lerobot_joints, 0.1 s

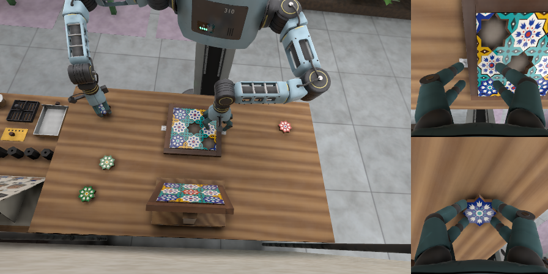R joints 70 82 -87 104 -97 75 -17, 416 -421 22, 0 0 -100, -77 -64 0, 39, tips 19 -28 131, 19 28 131, -19 28 131, -19 -27 131. L joints 75 33 -86 110 -103 90 -6, 410 71 62, 0 0 -100, 12 -99 0, 52, tips 19 34 131, 19 -34 131, -19 -34 131, -19 34 131. Torso joints 680. Base. Camera 867 36 897, -42 0 -91, -17 98 8
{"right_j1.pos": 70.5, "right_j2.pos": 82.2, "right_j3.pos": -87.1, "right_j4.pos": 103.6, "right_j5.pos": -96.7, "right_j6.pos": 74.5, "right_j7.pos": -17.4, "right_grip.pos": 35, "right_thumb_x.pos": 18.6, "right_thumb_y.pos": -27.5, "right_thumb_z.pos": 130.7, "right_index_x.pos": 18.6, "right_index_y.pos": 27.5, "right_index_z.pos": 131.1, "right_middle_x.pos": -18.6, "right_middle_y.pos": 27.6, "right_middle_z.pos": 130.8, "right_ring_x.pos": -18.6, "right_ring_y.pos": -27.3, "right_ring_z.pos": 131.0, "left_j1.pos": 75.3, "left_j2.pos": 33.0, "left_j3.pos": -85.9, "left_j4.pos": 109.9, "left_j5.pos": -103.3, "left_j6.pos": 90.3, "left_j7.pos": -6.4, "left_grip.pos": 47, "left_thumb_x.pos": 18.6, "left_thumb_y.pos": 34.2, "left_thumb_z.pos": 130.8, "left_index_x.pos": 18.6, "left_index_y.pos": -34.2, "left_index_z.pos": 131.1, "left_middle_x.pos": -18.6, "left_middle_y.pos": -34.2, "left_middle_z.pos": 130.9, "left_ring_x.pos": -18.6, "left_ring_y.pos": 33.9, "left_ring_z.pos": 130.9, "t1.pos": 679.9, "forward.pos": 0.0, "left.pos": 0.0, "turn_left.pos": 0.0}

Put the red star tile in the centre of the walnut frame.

{"right_j1.pos": 72.3, "right_j2.pos": 82.4, "right_j3.pos": -85.3, "right_j4.pos": 106.1, "right_j5.pos": -96.0, "right_j6.pos": 78.2, "right_j7.pos": -15.4, "right_grip.pos": 21, "right_thumb_x.pos": 18.6, "right_thumb_y.pos": -18.0, "right_thumb_z.pos": 128.7, "right_index_x.pos": 18.6, "right_index_y.pos": 11.5, "right_index_z.pos": 127.2, "right_middle_x.pos": -18.6, "right_middle_y.pos": 11.9, "right_middle_z.pos": 126.9, "right_ring_x.pos": -18.6, "right_ring_y.pos": -10.8, "right_ring_z.pos": 126.1, "left_j1.pos": 74.5, "left_j2.pos": 47.2, "left_j3.pos": -85.5, "left_j4.pos": 119.7, "left_j5.pos": -102.6, "left_j6.pos": 89.2, "left_j7.pos": -13.0, "left_grip.pos": 47, "left_thumb_x.pos": 18.6, "left_thumb_y.pos": 34.4, "left_thumb_z.pos": 130.9, "left_index_x.pos": 18.6, "left_index_y.pos": -34.7, "left_index_z.pos": 131.1, "left_middle_x.pos": -18.6, "left_middle_y.pos": -33.8, "left_middle_z.pos": 130.9, "left_ring_x.pos": -18.6, "left_ring_y.pos": 34.3, "left_ring_z.pos": 131.0, "t1.pos": 680.0, "forward.pos": 0.1, "left.pos": 0.0, "turn_left.pos": 0.0}
